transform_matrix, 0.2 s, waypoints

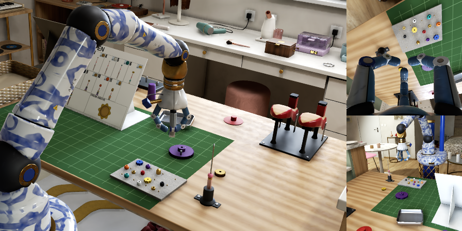R 550 -189 197, 1 -1 -100, 92 38 1, 20, tips 0 -18 132, 16 9 133, -16 9 132. Camera -620 -546 815, 87 26 -42, 32 -95 7
matrix: -0.385 0.923 0.013 0.550 0.923 0.385 -0.009 -0.189 -0.013 0.008 -1.000 0.197; gripper: 0.020; thumb: 0.000 -0.018 0.132; index: 0.016 0.009 0.133; middle: -0.016 0.009 0.132

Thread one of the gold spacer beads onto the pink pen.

matrix: -0.468 0.883 0.008 0.560 0.883 0.468 0.001 -0.154 -0.003 0.008 -1.000 0.157; gripper: 0.018; thumb: 0.000 -0.017 0.131; index: 0.015 0.008 0.132; middle: -0.015 0.008 0.132
